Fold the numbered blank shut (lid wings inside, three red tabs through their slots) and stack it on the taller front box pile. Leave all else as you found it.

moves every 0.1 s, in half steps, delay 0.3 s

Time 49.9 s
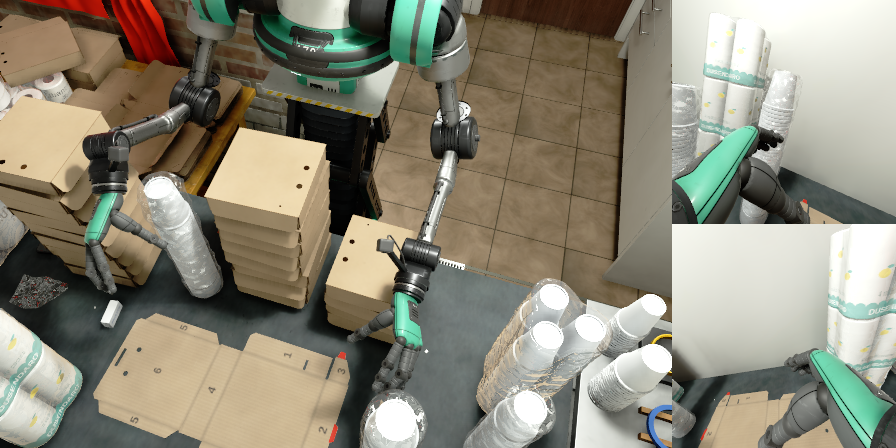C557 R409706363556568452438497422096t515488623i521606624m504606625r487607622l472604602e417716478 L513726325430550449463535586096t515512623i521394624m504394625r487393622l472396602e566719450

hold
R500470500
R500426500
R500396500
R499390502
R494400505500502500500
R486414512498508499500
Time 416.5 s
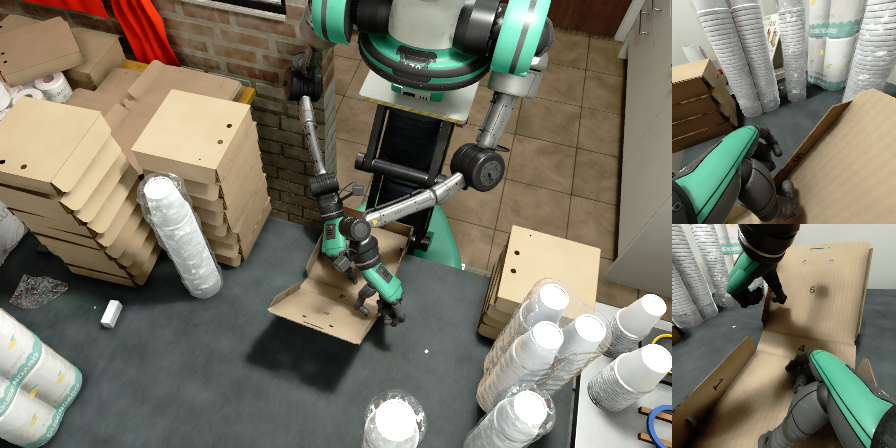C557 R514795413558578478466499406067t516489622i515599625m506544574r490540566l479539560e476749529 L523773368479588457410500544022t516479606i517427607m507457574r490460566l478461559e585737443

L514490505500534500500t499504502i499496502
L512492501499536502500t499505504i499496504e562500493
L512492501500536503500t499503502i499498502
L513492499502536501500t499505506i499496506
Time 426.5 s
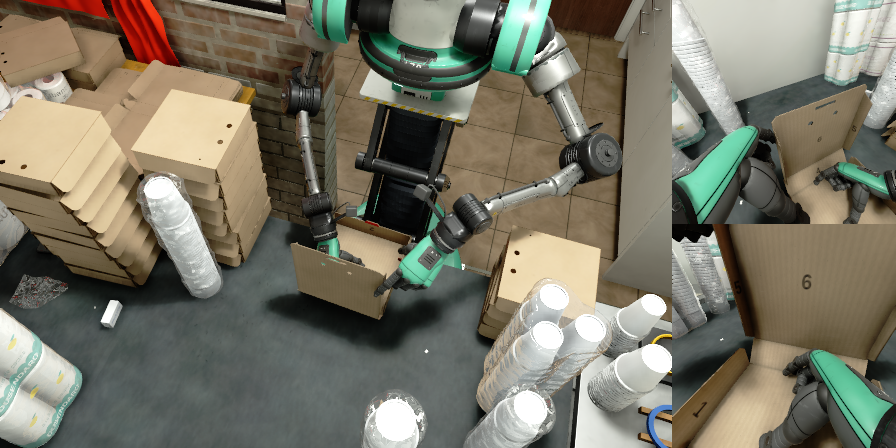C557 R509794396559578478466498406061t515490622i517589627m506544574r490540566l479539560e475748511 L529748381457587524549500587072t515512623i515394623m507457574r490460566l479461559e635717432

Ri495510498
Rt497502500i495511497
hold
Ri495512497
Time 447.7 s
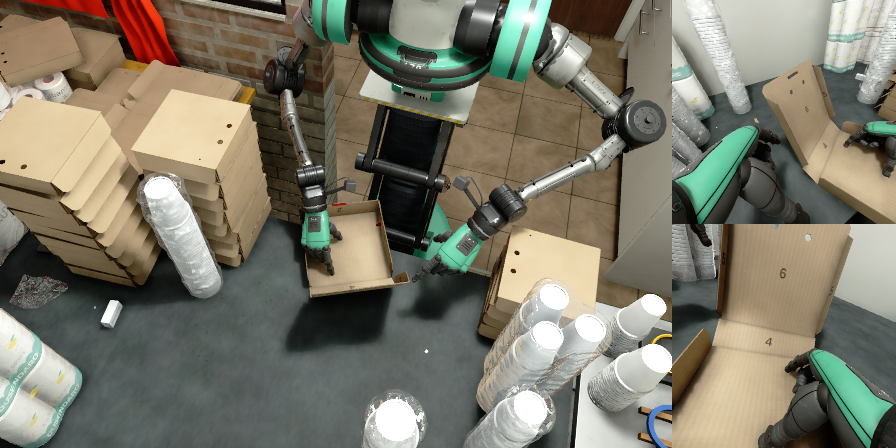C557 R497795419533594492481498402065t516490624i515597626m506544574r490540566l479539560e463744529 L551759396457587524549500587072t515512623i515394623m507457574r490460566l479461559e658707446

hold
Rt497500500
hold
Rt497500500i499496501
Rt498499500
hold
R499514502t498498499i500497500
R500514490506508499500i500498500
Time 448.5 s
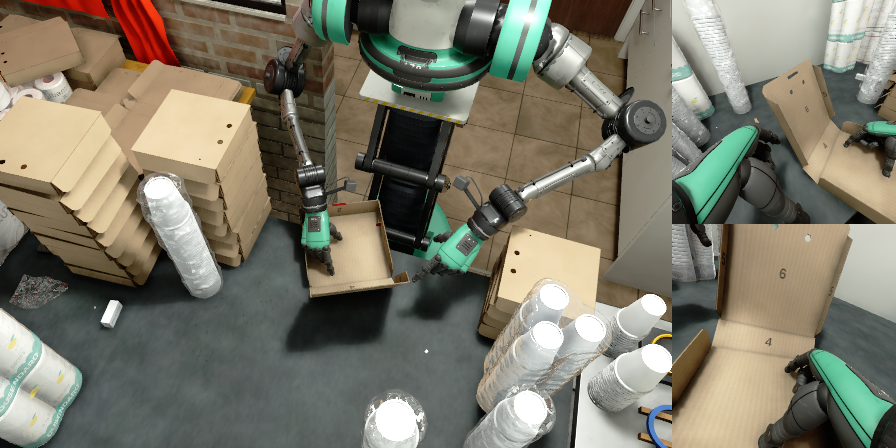C557 R497795419533594491481498402065t515490624i515596626m506544574r490540566l479539560e463744529 L551759396457587524549500587072t515512623i515394623m507457574r490460566l479461559e658707446

R501514476506514499500i500499500
R502514467506518499500i499502500
R500516463504518501500t501500500i499505499
R498514462504520501500i499505498
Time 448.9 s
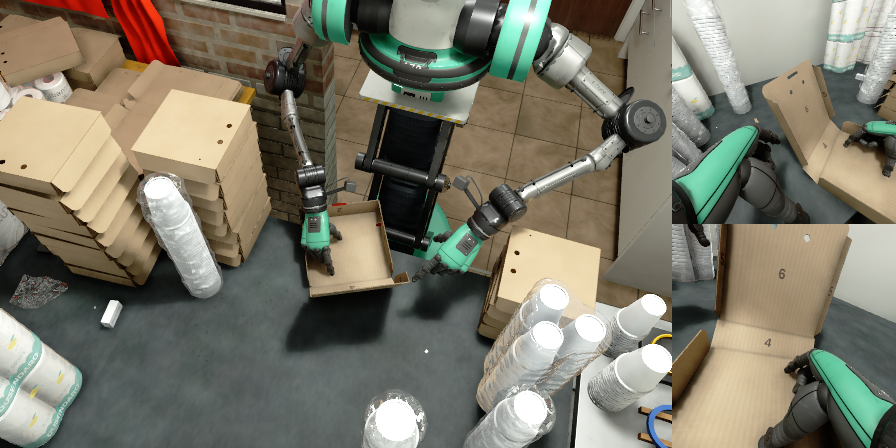C557 R497794417533594490477498403064t514488623i516591627m506544574r490540566l479539560e466745527 L551759396457587524549500587072t515512623i515394623m507457574r490460566l479461559e658707446

R499512464506520499500t502500500i499505498
R500512466504520498500i498504499
R499512464503518500500
R500512463504518501500t501502501i498501500
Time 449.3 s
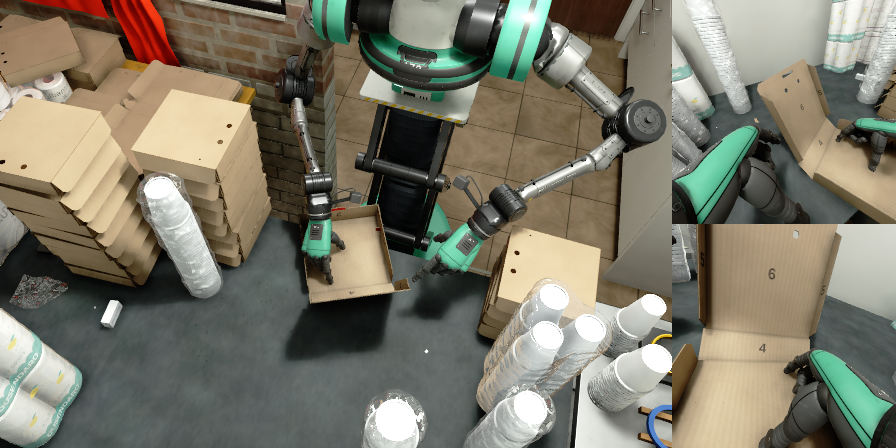C557 R498795409531594486465498406067t514487622i516594626m506544574r490540566l479539560e473748522 L551760396457587524549500587072t515512623i515394623m507457574r490460566l479461559e658707446

R502512464506520499500i499499500
R502512464504520498500
R500512466503520500500t500503501
R500514466503520500500t500502500i500498500
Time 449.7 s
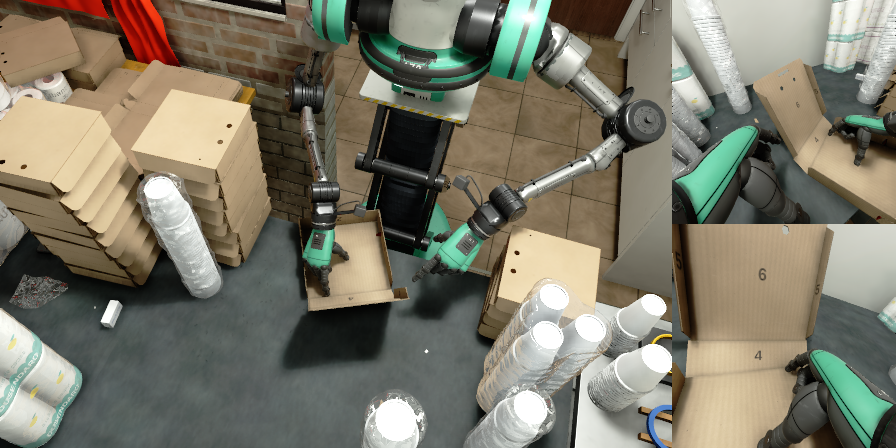C557 R498795402530594482453498412069t516486622i515598625m506544574r490540566l479539560e480750515 L551759396457587524549500587072t515512623i515394623m507457574r490460566l479461559e658707446

R500514466504520498500i499498501
R502514464504520498500i500498501
R502514467506518499500t499502501
R501516478t499502500
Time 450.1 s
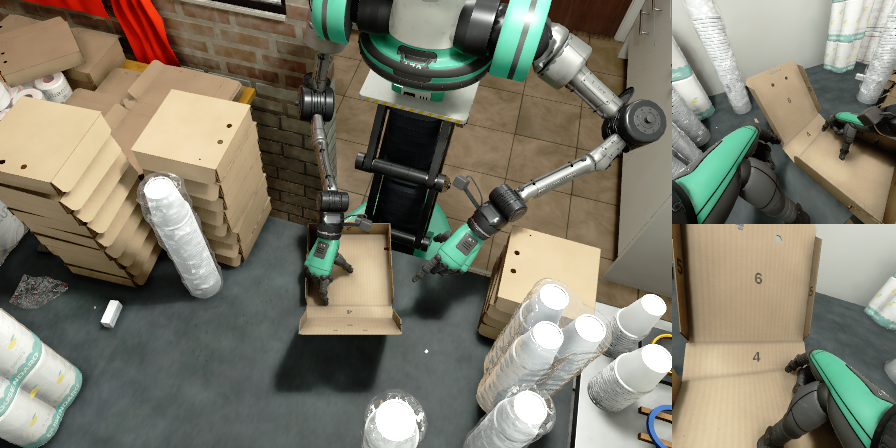C557 R499795394527594478441498419067t516487623i515596625m506544574r490540566l479539560e487750509 L551759396457587524549500587072t515512623i515394623m507457574r490460566l479461559e658707446

R500516490504504498500t499501500
Ri500501500
Ri500502499
Ri500503499
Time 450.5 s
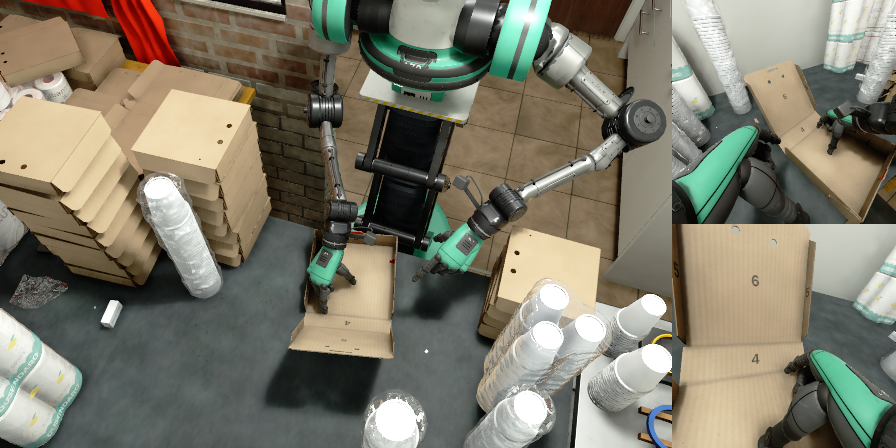C557 R499794389524594475434498425065t515488623i515594626m506544574r490540566l479539560e491750504 L551759396457587524549500587072t515512623i515394623m507457574r490460566l479461559e658707446

Rt500502500
R499514502i500503500
Rt500503501
Rt500504501
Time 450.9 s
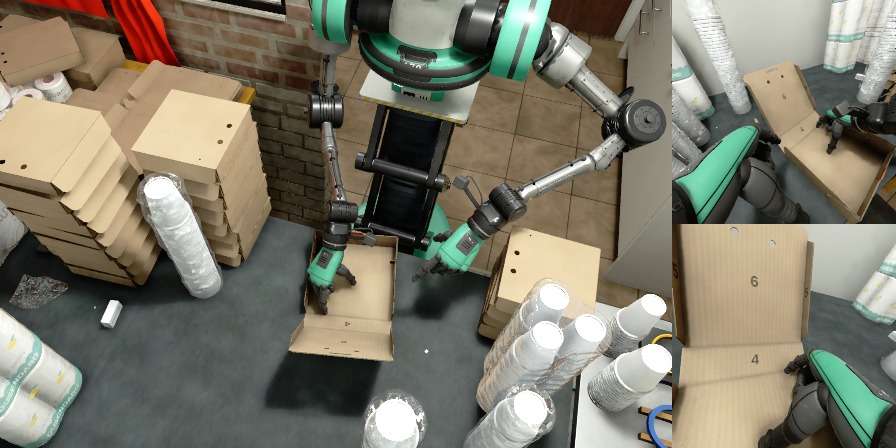C557 R499794389525594475433498426066t515488623i515594626m506544574r490540566l479539560e491750504 L551759396457587524549500587072t515512623i515394623m507457574r490460566l479461559e658707446

hold
Ri500503499
Rt500503500i500504499
R498514499
Rt500502500
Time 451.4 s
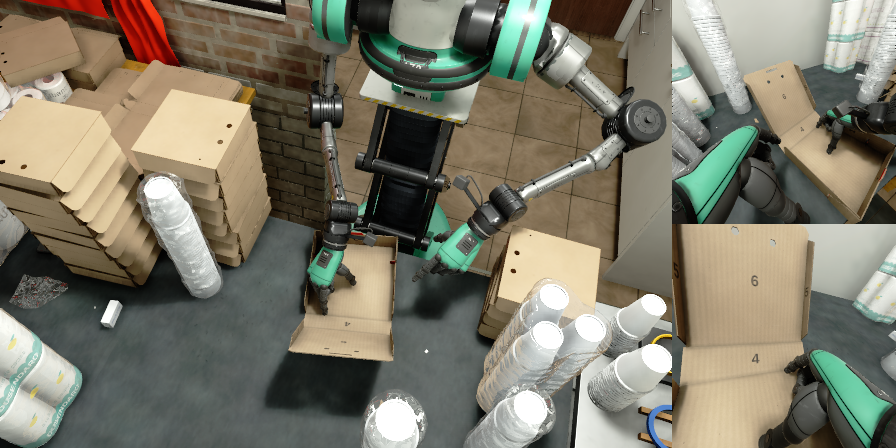C557 R499794389525594476433499425065t515490623i515596626m506544574r490540566l479539560e491750504 L551759396457587524549500587072t515512623i515394623m507457574r490460566l479461559e658707446

Rt500503501i500503499
Ri500503499
hold
Rt500502500
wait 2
